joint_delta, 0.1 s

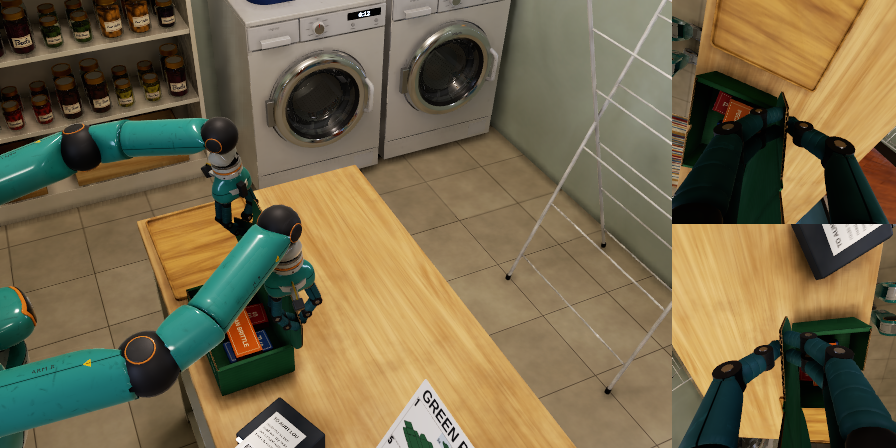R joints 98 36 -62 51 83 -97 -141, 631 -152 1046, 10 0 -99, -99 9 -10, 0, tips 0 -8 145, 12 7 146, -12 8 146. L joints 97 38 -61 56 82 -97 -119, 620 147 1042, 10 0 -100, 92 39 9, 0, tips 0 7 145, 12 -8 146, -12 -9 146. Torso joints 478. Base. Camera 334 -995 2044, 31 69 -65, 91 -40 0

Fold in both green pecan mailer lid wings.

R504520480539523508613500t500513494i500492497m500491496 L506504493506507501509500t500489494i500510496m500510496 T499 B500500500
